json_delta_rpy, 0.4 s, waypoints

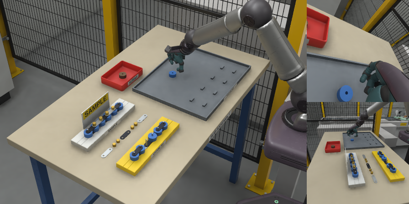R 646 -146 41, 0 0 -100, 82 -57 0, 27, tips 16 18 107, 16 76 108, 6 43 74, -10 40 66, -22 39 60. Camera -27 1287 1125, 37 -68 -63, -88 -48 0

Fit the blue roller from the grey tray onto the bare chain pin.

{"arm": {"position": {"x": 4.3, "y": 8.9, "z": -10.4}, "thumb": {"thumb_x": 0.1, "thumb_y": 0.1, "thumb_z": 0.0}, "index": {"index_x": 0.0, "index_y": 0.5, "index_z": -0.7}, "middle": {"middle_x": 0.0, "middle_y": 0.2, "middle_z": -0.3}, "little": {"little_x": 0.3, "little_y": 0.4, "little_z": -0.5}}}
